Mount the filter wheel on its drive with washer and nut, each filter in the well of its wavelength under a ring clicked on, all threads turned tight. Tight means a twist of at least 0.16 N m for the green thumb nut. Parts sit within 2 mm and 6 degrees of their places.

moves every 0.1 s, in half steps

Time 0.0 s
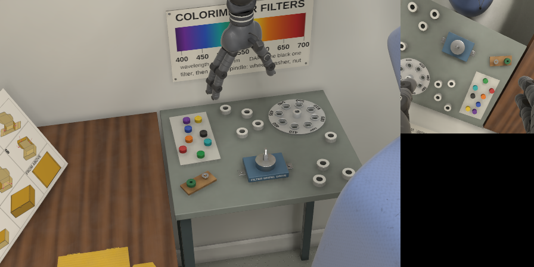C540 R514732581500600500411500454152t500408677i515590678m485590678e622622580

R500498497t500501500i500499500m500499500
R504502502t500509500i500491500m500491500
R510506507t500512500i500488500m500488500
R516514517t500511499i500489499m500489499
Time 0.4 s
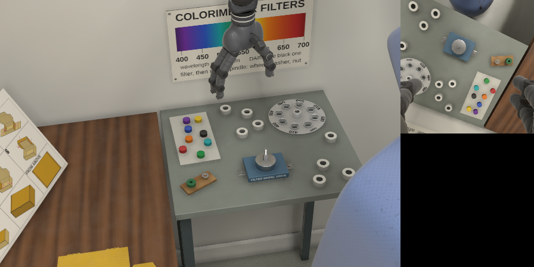C540 R516733583500600500411500454138t500419677i515579679m485579679e623622581

R525522526501502499500t500508499i500490499m500490499
R533530535t500506500i500489500m500489500
R538536544500504500500t500506500i500488500m500488500
R541540547t500506500i500488500m500488500e538528522
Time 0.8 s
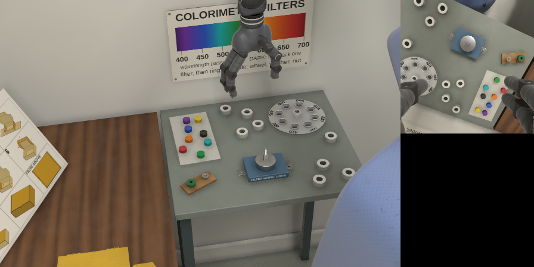C540 R523740591500600499410500456116t500427677i515566678m485566678e629627584

R542544548501504501500t500507500i500488500m500488500e535526519
R544544547t500508500i500488500m500488500
R542544545501502499500t500509500i500488500m500488500
R542544545501502499500t500509500i500488500m500488500
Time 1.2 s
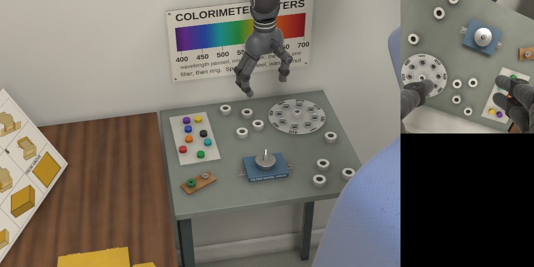C540 R532750602500600500410500457091t500437677i515551678m485551678e636632588

R541546547501504499500t500509500i500488500m500488500
R541548547t500509500i500488500m500488500e531534518
R540548545500502500500t500510500i500488500m500488500e529532516
R542548545501502501500t500511500i500488500m500488500e529532516
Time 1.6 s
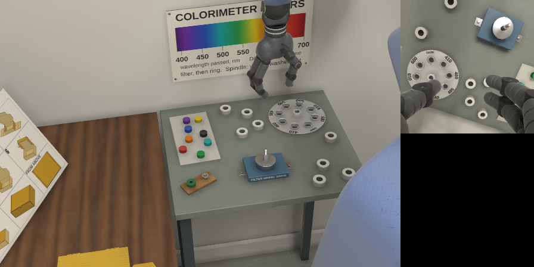C540 R541760612500600499409500459065t500449677i515536678m485536678e642639592

R540548545501504501500t500512500i500488500m500488500
R541550544t500512500i500495500m500495500
R538550544501502499500t500512500i500495500m500495500
R540550542501502499500t500512500
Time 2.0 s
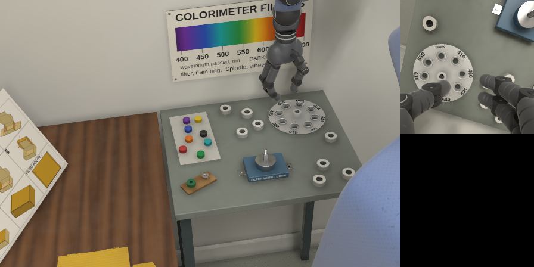C540 R549772622500600499408500461041t500464677i515528678m485528678e648645595

R538552544t500501500i500499500m500499500e521536513
R537550542501504501500t500511496i500489497m500489497
R536550538t500505500i500499500m500499500e528558521
R533544535e528564523
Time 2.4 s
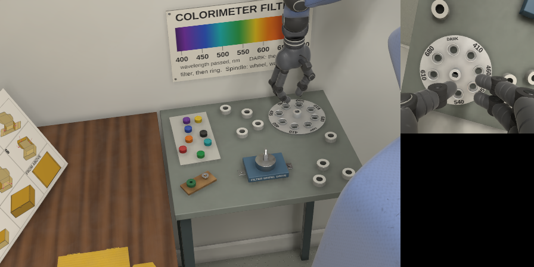C540 R557783631500600499407500463027t500473676i515522677m485522677e653654598

R526538528501502499500t500502500i500499500m500499500
R519528520t500501500i500502500m500502500
R510520510
R506510503
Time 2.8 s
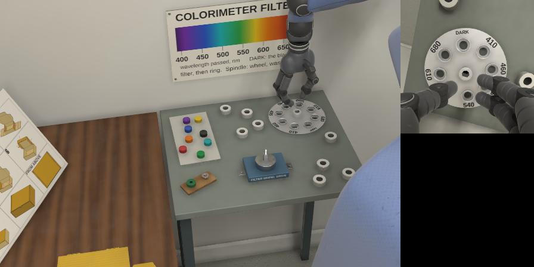C540 R561789635500600500407500464029t500473676i515525678m485525678e656660601

hold
hold
R499498499
hold
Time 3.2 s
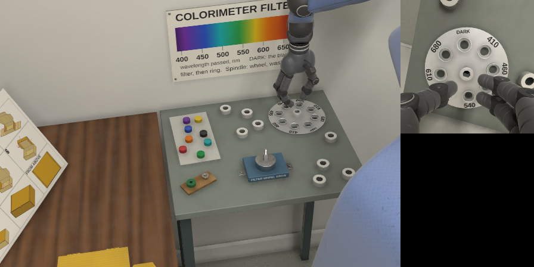C540 R561789636500600500407500464030t500473676i515525678m485525678e656661601

R502504496
R507516490
R510530488
R509540489
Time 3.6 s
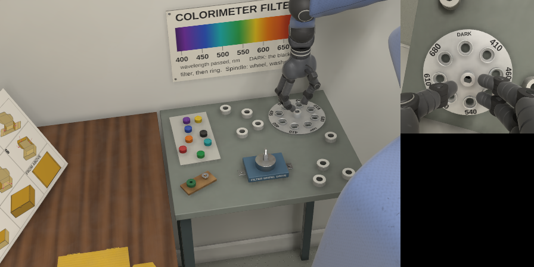C540 R562794634500600500407500464030t500473676i515525678m485525678e657663601

R504540493
R503532494
R502518496e507530507
Re507522504
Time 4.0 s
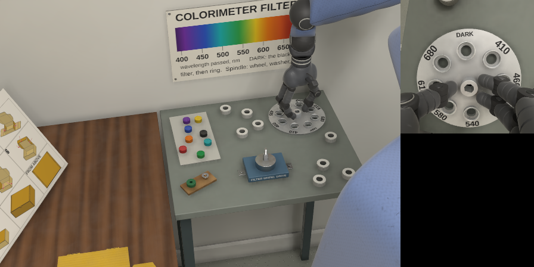C540 R563800634500600500407500464030t500473676i515525678m485525678e658668603

hold
hold
R497496497
hold
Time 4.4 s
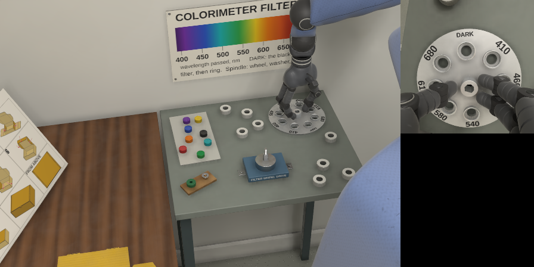C540 R563800634500600500407500464030t500473676i515525678m485525678e658669603

hold
R497494497
hold
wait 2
R499498496
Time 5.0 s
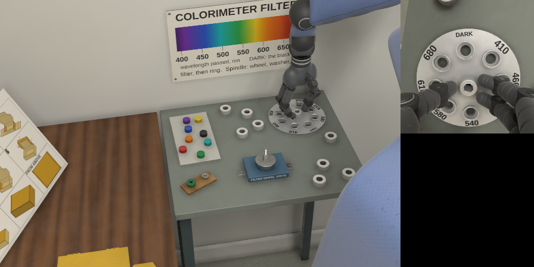C540 R563800634500600500407500464030t500473676i515525678m485525678e658669603

R499502496
R500506497
R500506497
R500506497
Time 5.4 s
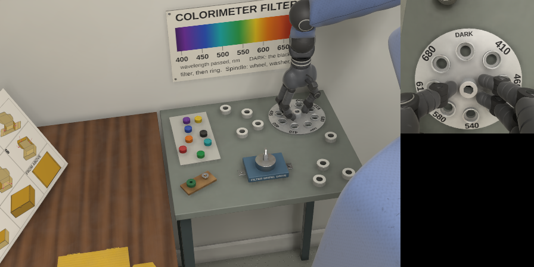C540 R563801633500600500407500464030t500473676i515525678m485525678e658670603

R500504497
R500504497
R500496497t500499501i500500501m500500501
hold
hold
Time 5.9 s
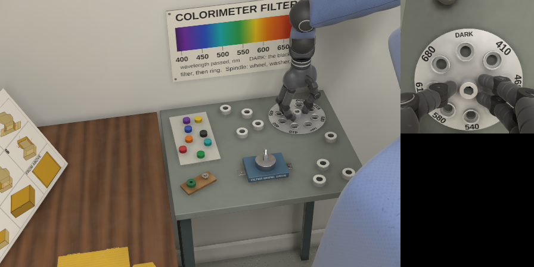C540 R563802633500600500407500464030t500473677i515526678m485526678e658670603

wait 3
Rt500506500i500494500m500494500
hold
Rt500506500i500494500m500494500
Rt500506500i500494500m500498500
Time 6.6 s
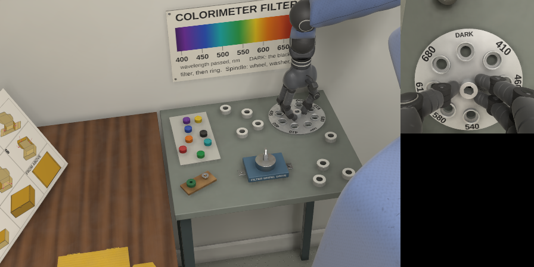C540 R563802633500600500407500464021t500477677i515520678m485521679e658670603

Rt500501500i500494500m500499500
Rt500506497i500496498m500494498
Rt500517493i500488495m500486495
Rt500527487i500481491m500478491
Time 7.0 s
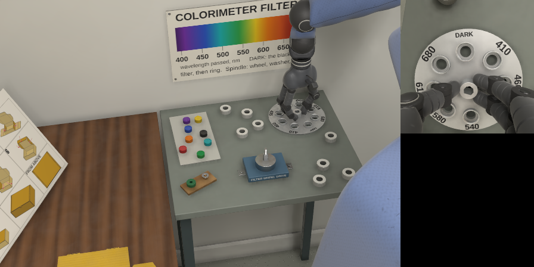C540 R563802633500600500407500464017t500479677i515518678m485520678e658670603

R499498499t500529486i500479491m500477491
hold
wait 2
R499490496
R500480497
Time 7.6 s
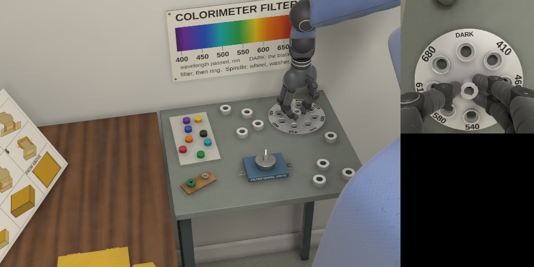C540 R563801633500600500407500464015t500480676i515517678m485519678e658670603

R495470489500486500500
R484468471500462500500
R475466453500436500500e483470494
R466462441500418500500e475460491
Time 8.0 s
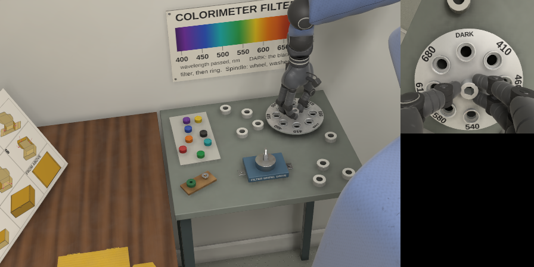C540 R559796627500600500423500436015t500480676i515517678m485519678e657665602

R465460437500408500500e473456489
R465462434500406500500
R465464434500406500500e482488498
R465464434500406500500e483494499
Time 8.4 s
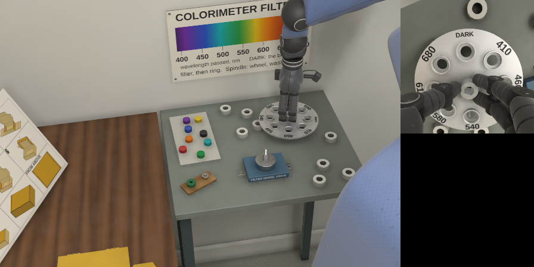C540 R552788614500600501481501402015t500480676i515517678m485519678e652658600

R465464434499406499500e475482496
R464462435499406499500e468464489
R462462434499406499500e465460486
R465464434500406500500e465460483
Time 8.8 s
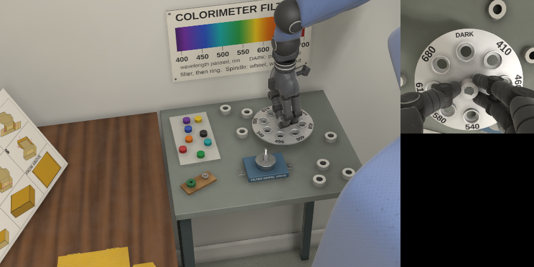C540 R545782600500600500547500412015t500480676i515517678m485519678e645651598

R465468434500406500500e464462485
R465476434500406500500e461468487
R465484437497408500500e458472487
R464490435497406500500e455476487
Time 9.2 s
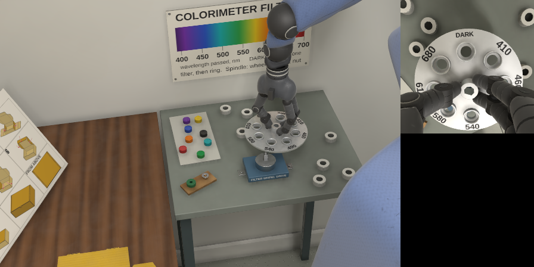C540 R538778587500600500592500461015t500480676i515517678m485519678e636643594

R465492437500406500500e454478486
R465494434500406500500m500477490e454478486
R469496441500416500500e455482487
R475500453500434500500e464488490
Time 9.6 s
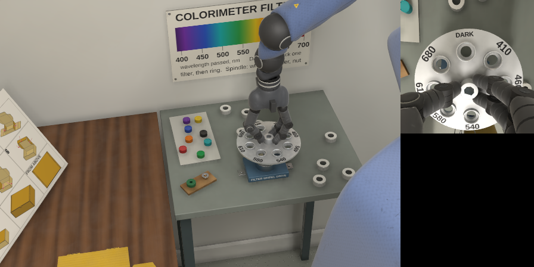C540 R531778575500600500597500524015t500480676i515517678m485519678e626637591

R485502470500458500500e479496495
R492500486499482501500e494502500
R497496497499496501500
hold
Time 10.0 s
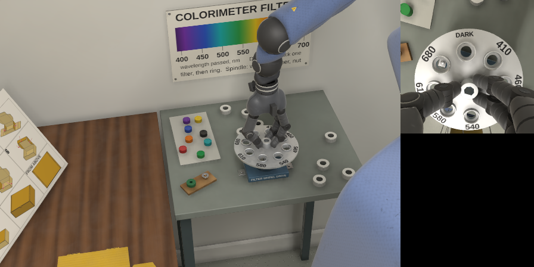C540 R530779573500600500593500536015t500480676i515517678m485519678e623636590

R500496497
hold
hold
hold
R500496497
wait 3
R497508497
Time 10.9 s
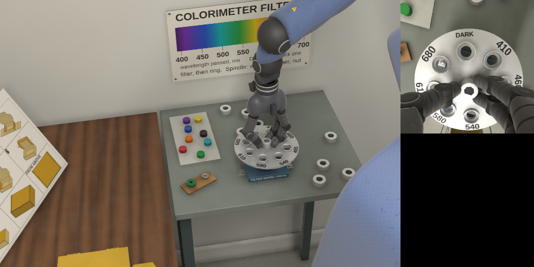C540 R530779572500600500593500536015t500480676i515517678m485519678e623636590

R497520500
R497528500
R499524499
R500514497
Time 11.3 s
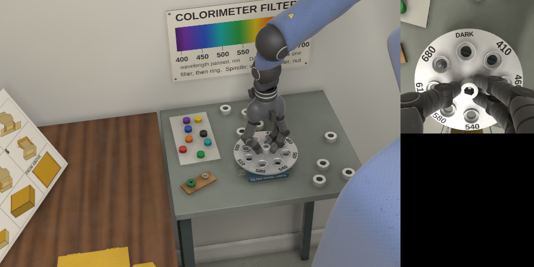C540 R530785573500600500593500536015t500480676i515517678m485519678e621640592

hold
hold
hold
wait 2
R499498499
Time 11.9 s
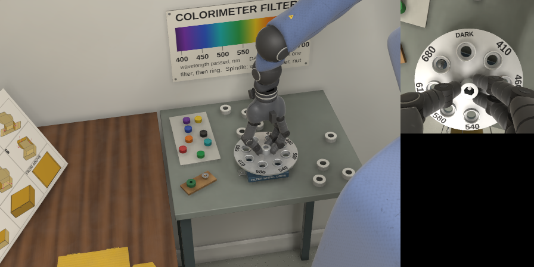C540 R530785573500600500593500536015t500480676i515517678m485519678e621641592

R497502497
R497506497
R500506497
R500508497
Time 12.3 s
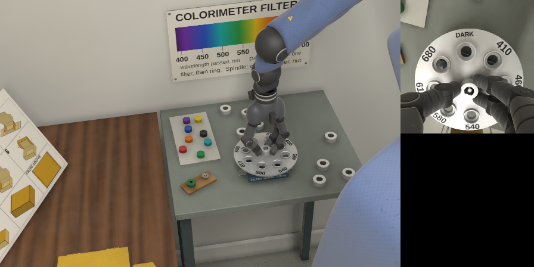C540 R530786573500600500593500536015t500481676i515517678m485519678e620642593

R499512496500498500500
R499510496
R499506496
R499506496
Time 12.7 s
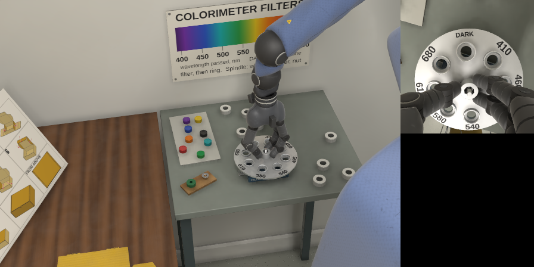C540 R530789573500600500593500537015t500481676i515517678m485519678e619644593

R499506496
R499508496
R499508496
R499508496
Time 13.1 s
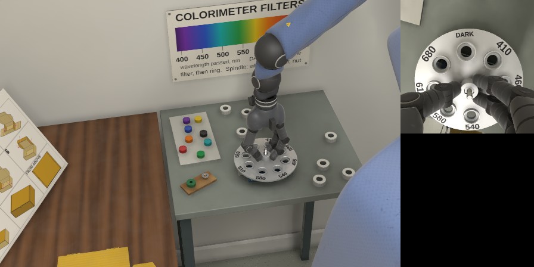C540 R530792573500600500593500537015t500481676i515517678m485519678e619645594

R500496497
R499496496
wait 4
Rt500524489i500481492m500479491
R499498496500498500500t500511496i500491497m500490497
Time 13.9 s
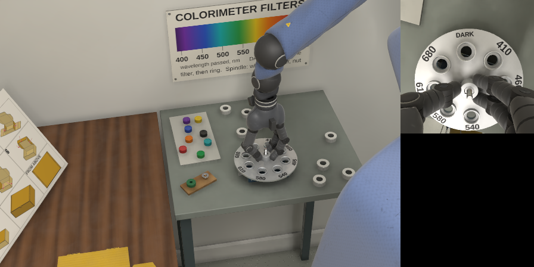C540 R530792573500600500593500537015t500480676i515517678m485519678e619645594

R499498496500500500500t500499500i500501500m500501500
Rt500498500i500502500m500502500
R499500496t500497500i500502500m500502500
R499496496500498500500t500497500i500503500m500503500
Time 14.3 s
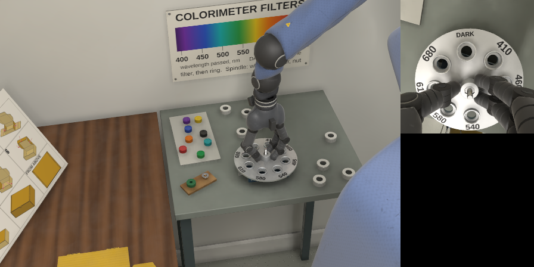C540 R530792573500600500593500537021t500478676i515520678m485522678e619645594

R499480496500500500500t500495500i500506500m500505500
R500462497i500506500m500505500
R500448497m500502500
R500450497i500501500
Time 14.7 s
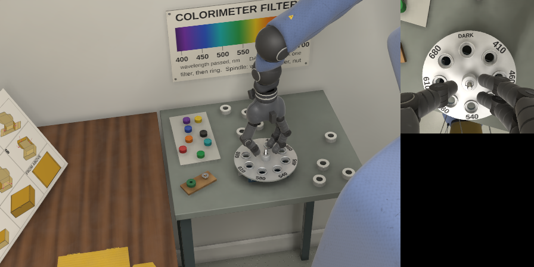C540 R530784572500600500593500537031t500473676i515526678m485526678e621642593

R499468499m500499500
hold
hold
hold
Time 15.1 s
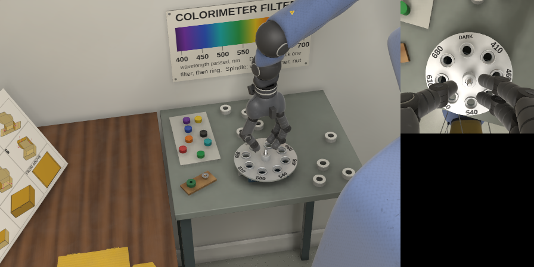C540 R529782573500600500593500537030t500473676i515526678m485526678e622640592

hold
Rt500490504i500509503m500509503
Rt500469507i500530506m500530506
Rt500454504i500545503m500545503
Rt500451497i500552496m500553496
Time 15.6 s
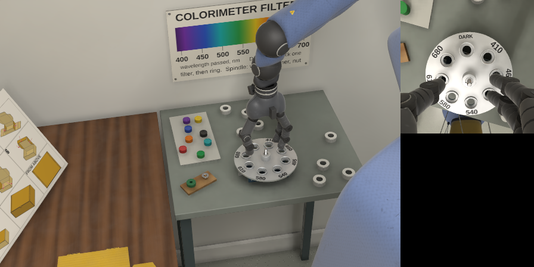C540 R530782573500600500593500537087t500444683i515554684m485553684e622640592

Rt500467495i500537494m500537494
Rt500479494
hold
Rt500496498
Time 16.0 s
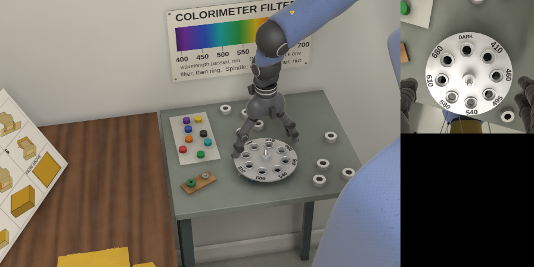C540 R530782573500600500593500537152t500409677i515590678m485589678e622640592

Rt500504500i500496500m500496500
R493494496500502500500t500513500i500488500m500488500
R486492494500506500500t500512500i500489500m500489500
R478488494500508500500t500510499i500490499m500490499
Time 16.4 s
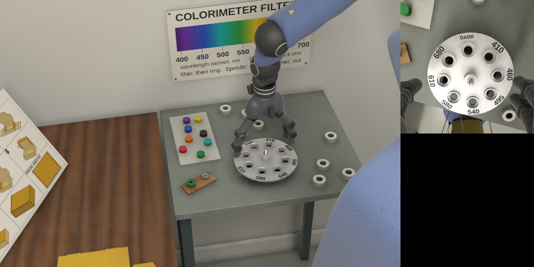C540 R528781572500600500594500535137t500419677i515579679m485579679e621640592

R475486494500510500500t500507500i500490500m500489500e480494494
R468482492501512499500t500506500i500489500m500489500
R461482490503514500500t500506500i500489500m500488500
R454486489501516501500t500506500i500489500m500489500
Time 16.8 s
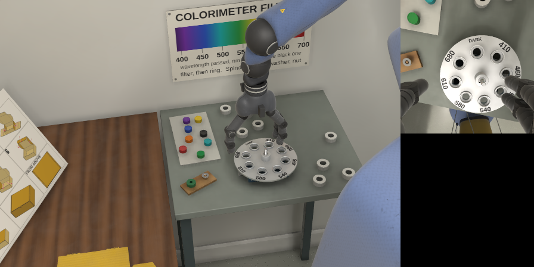C540 R522778571500600500596500527116t500428677i515567678m485566678e615638590

R448492488500518500500t500507500i500489500m500489500
R445496488500520500500t500508500i500489500m500488500
R442498488500520500500t500509500i500489500m500488500
R442502485500520500500t500509499i500488497m500488495
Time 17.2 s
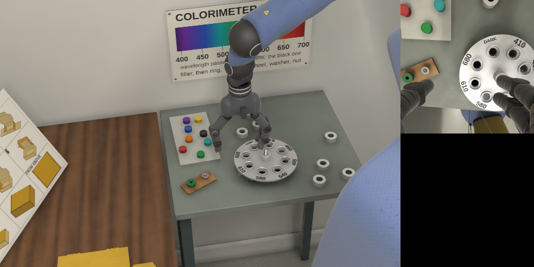C540 R511777570500600500599500513093t500437677i515553678m485551678e606640589

R444508487500520500500t500509500i500488492m500488489e449518496
R447514487501520501500t500509500i500488486m500487483e451522497
R448518488501520501500t500509500i500488485m500489487e452526499
R448522488501518501500t500512492i500489490m500490493e452530499
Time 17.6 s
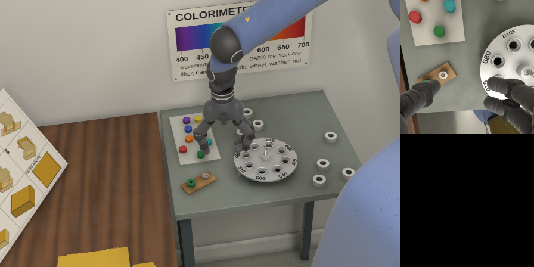C540 R499780567500600500600500499064t500448677i515536664m485534662e595644588

R448522488500518500500t500512488i500490496m500490498e451530497
R448520488500518500500t500512484i500490499m500489500
R451524489501518501500t500511489i500495500m500495500
R464534490501514501500t500509494i500495500m500495500
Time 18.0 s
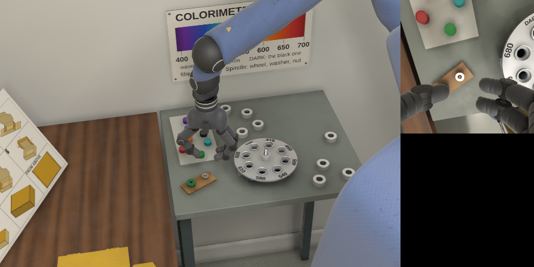C540 R489786565501600500599499486036t500465660i515525660m485523660e584649586

R475540494501510501500t500507499i500496500
R487542495t500505500i500496500
R494536497t500504500
R500530497t500503499i500499499m500499499
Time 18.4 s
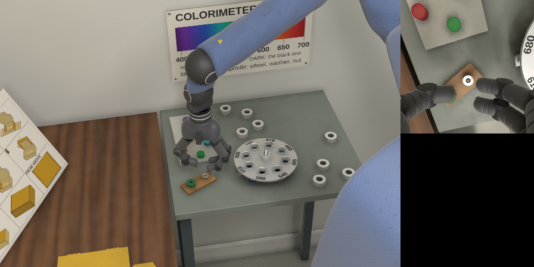C540 R485794565500600500598500481025t500473659i515520660m485520660e580656587

R500524497t500508497i500495498m500494498
R500518497t500502500i500499500m500499500
R500512497t500507498i500495498m500495498
R499506499t500501502i500502501m500503501
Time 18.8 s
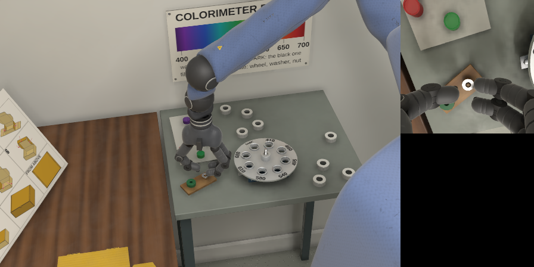C540 R485799565500600500598500481017t500478657i515518659m485517659e579659588

hold
hold
Rt500499500
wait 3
R501498499
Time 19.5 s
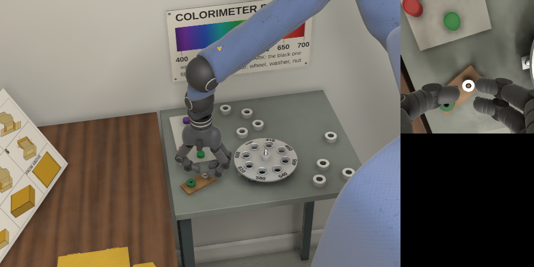C540 R485799565500600500598500481019t500478659i515520660m485520660e579660588

hold
hold
hold
R499508499
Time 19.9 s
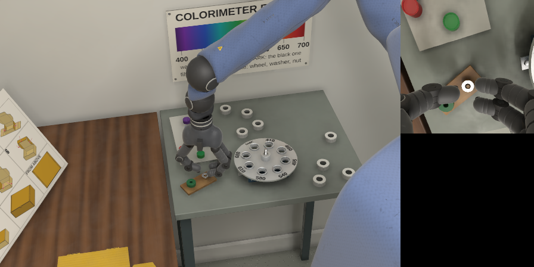C540 R486799565500600500598500481019t500478659i515520660m485520660e579660588

R499518499e493512501
R499522499
R499516499
R500508497
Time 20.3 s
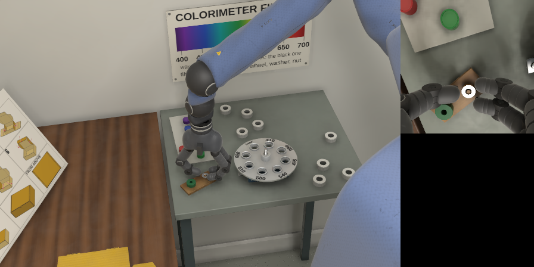C540 R485804565500600500598500481019t500478659i515520660m485520660e578662588

hold
hold
hold
Rt500506500i500495500m500495500
hold
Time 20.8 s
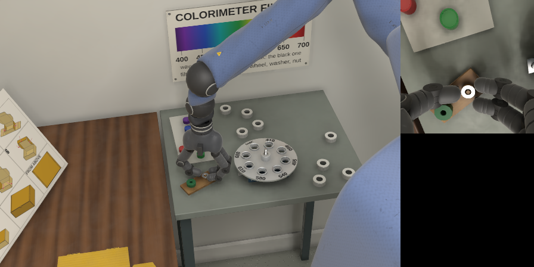C540 R486804565500600500598500481014t500481659i515517660m485518660e578662588

Ri500495500m500495500
Rt500503500i500495500m500495500
Rt500503500i500495500m500495500
Rt500499500i500495500m500495500
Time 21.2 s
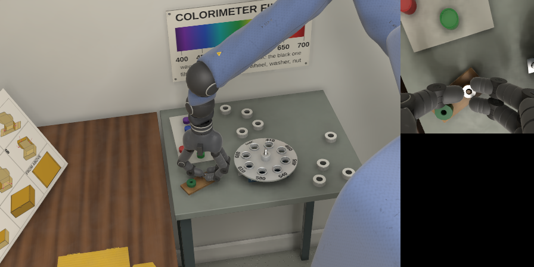C540 R486804565500600500598500481007t500484659i515513661m485513661e578662588

Ri500494499m500494499
Ri500494499m500494499
Rt500504498i500499498m500499498
Rt500506498i500498498m500498498
